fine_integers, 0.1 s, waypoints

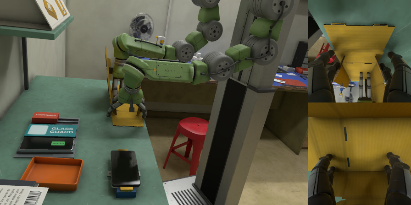R 454 -243 855, 1 0 -100, 26 97 0, 126, tips 18 -74 147, 18 74 147, -18 74 147, -18 -74 147. L 490 -7 870, -14 -47 -87, 96 -28 0, 126, tips 18 76 145, 18 -69 146, -18 -61 149, -18 62 149. Base. Camera 869 925 1336, -44 -82 -38, -90 42 13
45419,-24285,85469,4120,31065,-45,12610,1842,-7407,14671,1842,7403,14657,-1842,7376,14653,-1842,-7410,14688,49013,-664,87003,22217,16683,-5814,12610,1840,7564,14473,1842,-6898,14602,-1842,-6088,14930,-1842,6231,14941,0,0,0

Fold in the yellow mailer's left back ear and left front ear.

45098,-24360,84361,4091,31142,-308,11750,1761,-6934,14867,1842,6311,15050,-1842,7204,14825,-1842,-7116,14687,49133,-721,86919,22237,16674,-5698,12610,1839,7570,14469,1842,-6896,14593,-1842,-5636,15020,-1842,5820,15033,12,-9,0
